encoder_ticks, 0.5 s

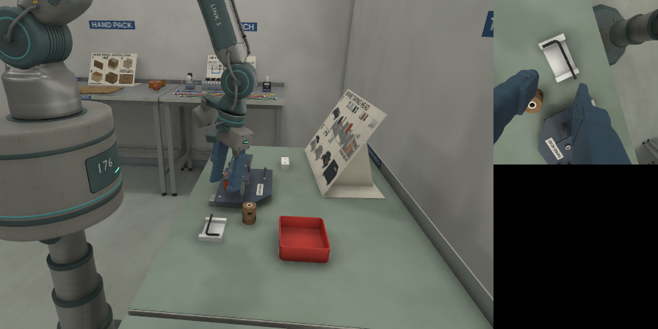R joints -1 44 116 1 32 -54, 450 9 981, -22 0 -97, -78 59 18, 48. Torso joints 376. Base. Camera 615 -716 1324, -12 92 -38, 99 13 1
2037,2551,3373,2058,2412,1439,48,376,0,0,2048

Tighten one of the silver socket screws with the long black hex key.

2102,2671,3308,2004,2465,1038,48,376,0,0,2048
